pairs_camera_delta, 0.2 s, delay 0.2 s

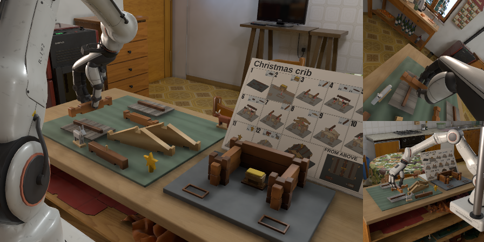R -301 -65 1131, -2 91 40, -79 -27 56, 15, tips 22 47 177, 34 85 178, 9 84 178, -14 58 82, -31 58 74. Base. Camera 502, 1 -92 -39

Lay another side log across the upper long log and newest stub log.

position x=+83 y=+6 z=-54 rotation rx=-0.9 ry=+0.0 rz=-0.3 grip=-15 thumb thumb_x=+1 thumb_y=+10 thumb_z=-3 index index_x=-1 index_y=-4 index_z=-2 middle middle_x=-1 middle_y=-6 middle_z=-3 ring ring_x=-1 ring_y=+2 ring_z=-2 little little_x=+0 little_y=+1 little_z=-2 | base forward=+0 left=+0 turn_left=+0.0
